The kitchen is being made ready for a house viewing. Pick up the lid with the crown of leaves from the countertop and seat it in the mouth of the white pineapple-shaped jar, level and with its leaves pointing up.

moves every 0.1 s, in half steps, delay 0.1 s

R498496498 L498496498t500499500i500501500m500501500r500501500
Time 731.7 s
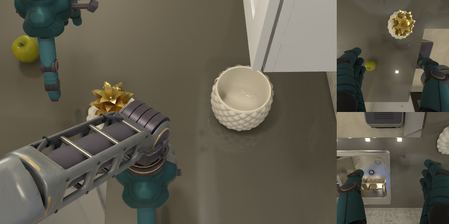C559 R489773354500600499500501600202t500381732i537616735m500616735r463616735e429622283 L429760450500600500501500400202t500620732i537383734m500383734r463383734e357591422

R498496498 L498498496496502496500t500494500i500506500m500506500r500506500
L500502496491504489500t500488500i500512500m500512500r500512500
L502506496484508482500t500489500i500512500m500512500r500512500
L502508498479510476500t500490500i500511500m500511500r500511500
L504510500477512472500t500493500i500511500m500511500r500511500
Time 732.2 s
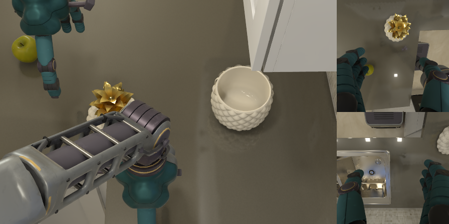C559 R489773354500600499500501600202t500381732i537616735m500616735r463616735e429622283 L430762449510599490495490401181t500607732i537398735m500398735r463398735e355591424

L504510500477512472500t500494500i500504500m500504500r500504500
L506512497479514470500t500494500i500504500m500504500r500504500
L506512497479514470500t500498500i500499500m500499500r500499500
L506512497483514468500t500499501i500504500m500504500r500504500
L506512497485512467500t500502500i500501500m500501500r500501500
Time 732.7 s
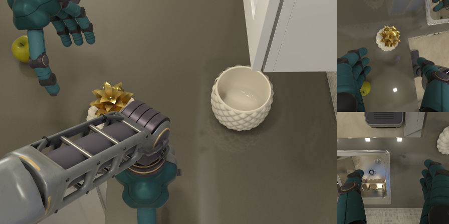C559 R489773354500600499500501600202t500381732i537616735m500616735r463616735e429622283 L432765448528591471479476405169t500600733i537403735m500403735r463403735e355595430

L506512495489512467500t500496499i500503500m500503500r500503500
L508512495491510469500t500490501i500504501m500504501r500504501
L508514495495508468500t500499499i500501500m500501500r500501500
L507514493497506466500t500498500i500501500m500501500r500501500
L503514492499504466500t500492501i500505500m500505500r500505500
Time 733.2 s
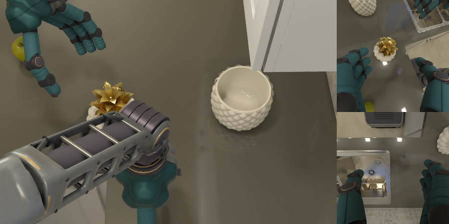C559 R489773354500600499500501600202t500381732i537616735m500616735r463616735e429622283 L436769447548578459461477411161t500596733i537407735m500407735r463407735e356602441

L505514493501502466500t500499500i500499500m500499500r500499500
L505514493503498466500t500501499
L505514491503496466500
L503514494503496468500t500503499i500499499m500499499r500499499
L503512494503496472500
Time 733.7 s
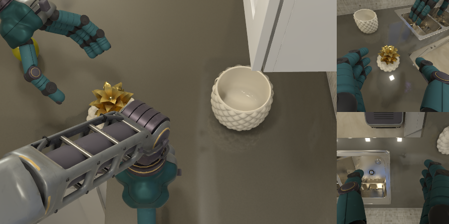C559 R489773354500600499500501600202t500381732i537616735m500616735r463616735e429622283 L438773446568561459455491411161t500596732i537406735m500406735r463406735e354612453

L503508494502494476500
L501504494500494482500
L500502496501496490500
hold
hold
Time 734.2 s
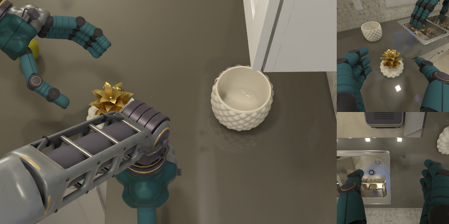C559 R489773354500600499500501600202t500381732i537616735m500616735r463616735e429622282 L440775445578550463457500410162t500596732i537406734m500406734r463406734e352622463

hold
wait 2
L496494496
L495494494
L495494494
hold
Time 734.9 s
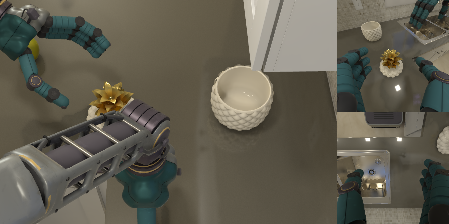C559 R489773354500600499500501600202t500381732i537616735m500616735r463616735e429622283 L440775445578550463457500410162t500596732i537406734m500406734r463406734e352621462

hold
L500498498
L507510493
L517526488
L526540483e516550535
L534548480
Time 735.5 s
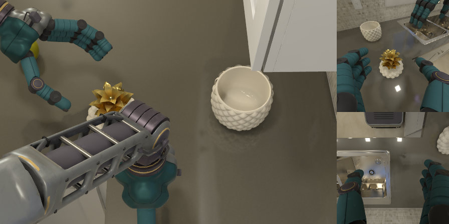C559 R489773354500600499500501600202t500381732i537616735m500616735r463616735e429622283 L441778444578550463457500410162t500596732i537406734m500406734r463406734e353624464

L538556478
L540558476
L536554476
L530548481502498500500
L524538483
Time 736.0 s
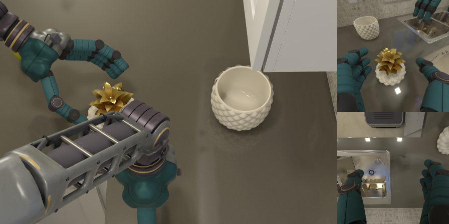C559 R489773354500600499500501600202t500381732i537616735m500616735r463616735e429622283 L452794438578550462456500410162t500596732i537406734m500406734r463406734e361643475

L519528486
L513518491
L507512493
L504504496
hold
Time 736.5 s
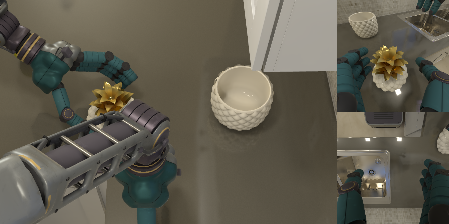C559 R489773354500600499500501600202t500381732i537616735m500616735r463616735e429622283 L457801436578550462456500410162t500596732i537406734m500406734r463406734e364649477

L498496498
hold
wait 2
Lt500479503i500515502m500515502r500515502
Lt500478503
Lt500478503i500515502m500515502r500515502
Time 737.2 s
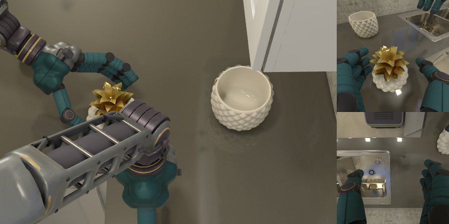C559 R489773354500600499500501600202t500381732i537616735m500616735r463616735e429622283 L457801436578550463457500410157t500594732i537409735m500409735r463409735e364649477

Lt500478501i500513501m500513501r500513501
Lt500478500i500512501m500513501r500512501
Lt500478499i500511501m500513500r500511501
Lt500481500i500510501r500510501
Lt500479498i500510501r500510501
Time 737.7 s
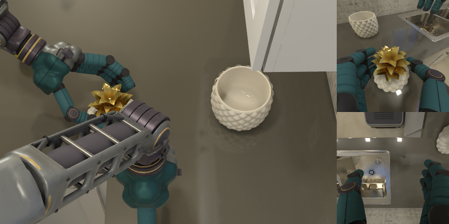C559 R489773354500600499500501600202t500381732i537616735m500616735r463616735e429622283 L457801436578550462456500410109t500563735i537431737m500425737r463431737e364649477

Lt500478497i500510501r500510501
Lt500476496i500510501r500510501
Lt500477496i500510501r500510501
Li500511500r500511500
L496496496t500484497i499511500m500512501r501508500
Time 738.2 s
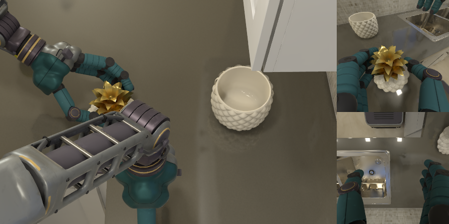C559 R489773354500600499500501600202t500381732i537616735m500616735r463616735e429622283 L457801436578550463456501410097t500549735i537439739m500423736r463442739e364649477

L496482496
L498464496
L502438498
L504418498498500500500
L516400496498498500500
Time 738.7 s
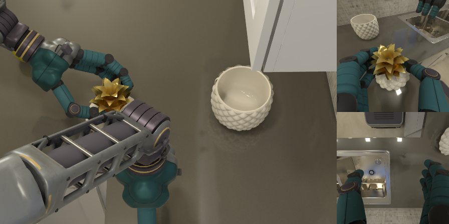C559 R489773354500600499500501600202t500381732i537616735m500616735r463616735e429622283 L457795436578550463457500410093t500546734i537440739m500425737r463444739e363643474

L532392499500498500500
L554396499500498498500
L573408503500498498500
L589428503500498496500e513474473
L593446507e521492486
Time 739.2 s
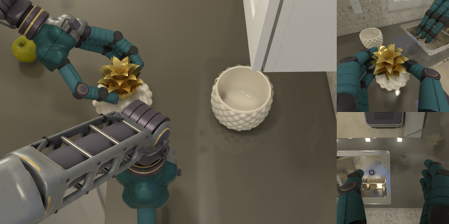C559 R489773354500600499500501600202t500381732i537616735m500616735r463616735e429622283 L468771436579551465460499409093t500546734i537441739m500425737r463444739e362621460

L585462503500498496500e526506497
L571472503502496496500
L550484501
L534488501
L516490500
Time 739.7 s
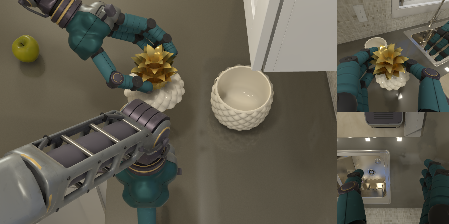C559 R489773354500600499500501600202t500381732i537616735m500616735r463616735e429622283 L490763438579551466461500408093t500546734i537441739m500425737r463444739e368620457

L502492500500498498500
hold
hold
L520496498502498498500
L544496500504496498500
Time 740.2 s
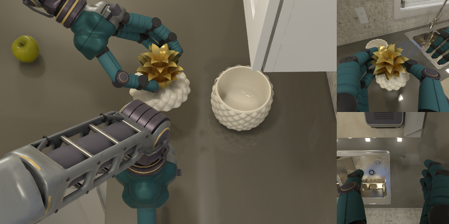C559 R489773354500600499500501600202t500381732i537616735m500616735r463616735e429622283 L491763438580550466461500408093t500546734i537441739m500425737r463444739e368620457

L568496499506496499500
L580498500506494499500
L595496502506494499500
L601496502508492499500
L607494503508492497500e556538500
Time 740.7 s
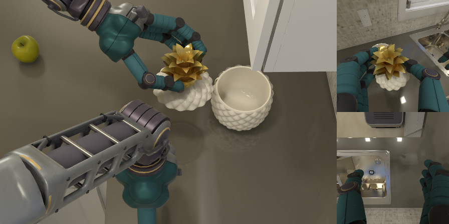C559 R489773354500600499500501600202t500381732i537616735m500616735r463616735e429622283 L509764439581551470464503407093t500546734i537441739m500425737r463444739e377626458

L607496501508490497500e560540498
L605496503508490497500e564540494
L603494502510492497500e565538487
L593496503508492497500e559540488
L581498502e553540491
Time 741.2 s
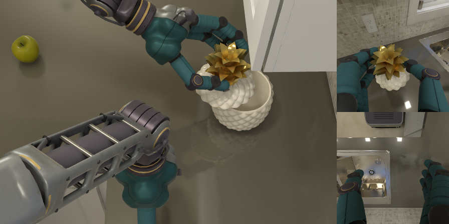C559 R489773354500600499500501600202t500381732i537616735m500616735r463616735e429622283 L538765441583551477469508405093t500546734i537441739m500425737r463444739e392635457

L563498504e546538493
L551498503e538534496
L532498503e528528497
L522498500
L510498499
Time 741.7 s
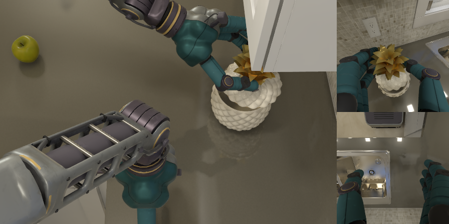C559 R489773354500600499500501600202t500381732i537616735m500616735r463616735e429621283 L554767442583551479471509405093t500546734i537441739m500425737r463444739e400643456

L502498498
L496498498
hold
hold
hold
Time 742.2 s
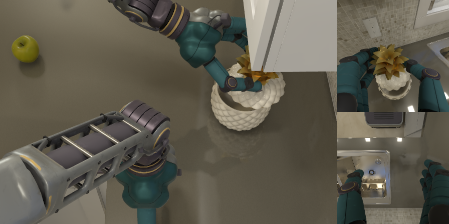C559 R489773354500600499500501600202t500381732i537616735m500616735r463616735e429622283 L556767442584551480471510405093t500546734i537441739m500425737r463444739e402644456

hold
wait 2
L486500497
L476506498
L470510501
L472508501500500500500
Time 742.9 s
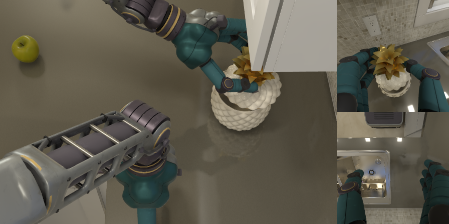C559 R489773354500600499500501600202t500381732i537616735m500616735r463616735e429622283 L553769442584551481472510405093t500546734i537441739m500425737r463444739e401644456

L476508498
L484504498
L491504495
L496508496
L496510496
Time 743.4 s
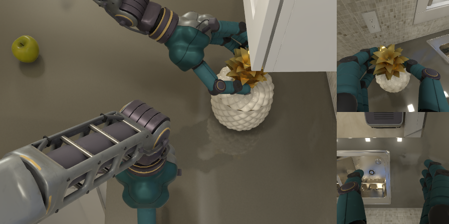C559 R489773354500600499500501600202t500381732i537616735m500616735r463616735e429622283 L549772443584551481472510405093t500546734i537441739m500425737r463444739e401644456

L496510496
L496508496
L498506496
hold
hold
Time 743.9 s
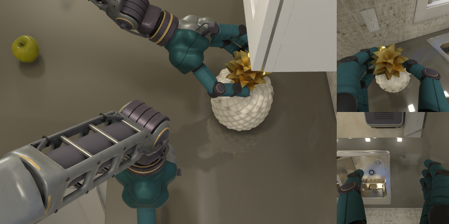C559 R489773354500600499500501600202t500381732i537616735m500616735r463616735e429622283 L549775443584551481471511405092t500546734i537441739m500425737r463444739e402645456

L496506498
hold
Lt500517499i500485500m500488499r500485500
Lt500522501m500485498
L496504498t500522501i500485500r500485500
L498498498t500522500i500485499m500488498r500485499
Lt500522499i500485499m500492500r500485499
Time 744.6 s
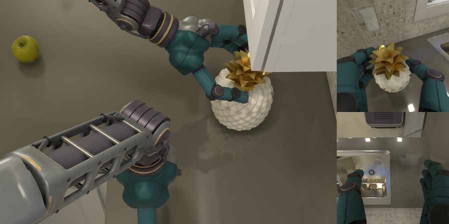C559 R489773354500600499500501600202t500381732i537616735m500616735r463616735e429622283 L549776443583551481471510405122t500563735i537427739m500413735r463431739e402646457

Lt500522498i500485498m500494500r500485499
Lt500521497i500488497m500494500r500485498
Lt500516498i500490497r500488498
L496496498t500512499i500491497r500490497
Lt500508499r500492497
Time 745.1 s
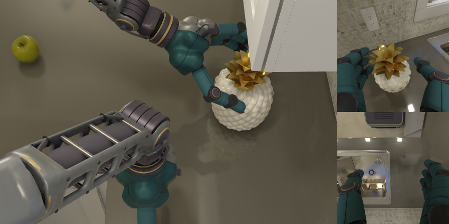C559 R489773354500600499500501600202t500381732i537616735m500616735r463616735e429622283 L549776443584551481472510405161t500592733i537407737m500403735r463409737e402646457

Lt500507500
Lt500506500
Lt500503500
L496494498
L482490502
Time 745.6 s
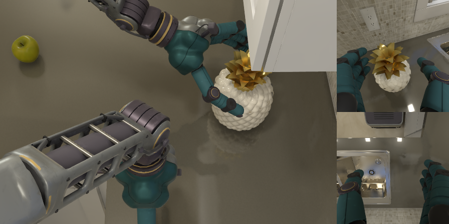C559 R489773354500600499500501600202t500381732i537616735m500616735r463616735e429622283 L549776443584551481472510405172t500602732i537402735m500402735r463401735e402646457

L464484506e479492510
L442478508e467480511
L429474511e459472512
L419468514e451464511
L411468515e445462510
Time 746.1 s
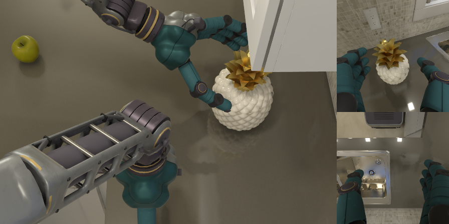C559 R489773354500600499500501600202t500381732i537616735m500616735r463616735e429622283 L536772446584551482473511404171t500601732i537402735m500402735r463401734e392637458

L407468515e442462506
L407468517e442464504
L417470514e450468503
L429474511e458474502
L444480508
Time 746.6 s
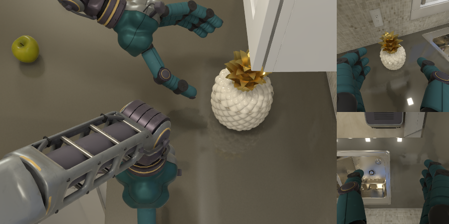C559 R489773354500600499500501600202t500381732i537616735m500616735r463616735e429622283 L516765451584551482473511404171t500601732i537401735m500402735r463401734e380627458

L460486504
L478492502
hold
L500496498500502500500
hold
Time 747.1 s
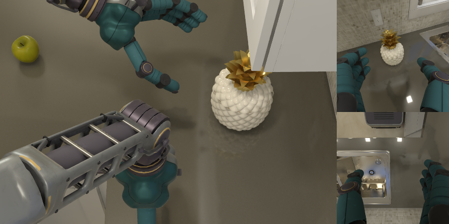C559 R489773354500600499500501600202t500381732i537616735m500616735r463616735e429622283 L507762452584551481472510405171t500601732i537401735m500402735r463401734e374623457

hold
hold
hold
L498494496
hold
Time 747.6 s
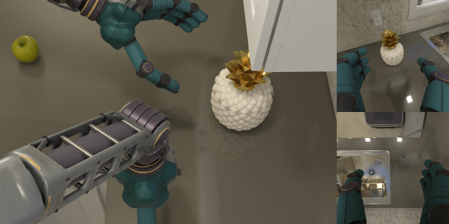C559 R489773354500600499500501600202t500381732i537616735m500616735r463616735e429622283 L507762452584551481472510405171t500601732i537401735m500402735r463401734e374623457

hold
hold
hold
hold
hold
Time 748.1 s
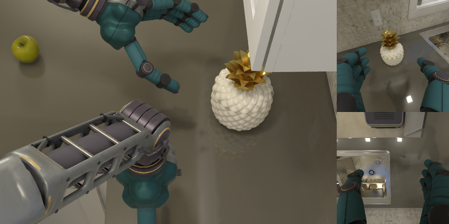C559 R489773354500600499500501600202t500381732i537616735m500616735r463616735e429622283 L507762452584551481471510405171t500601732i537401735m500402735r463401734e374623457

done
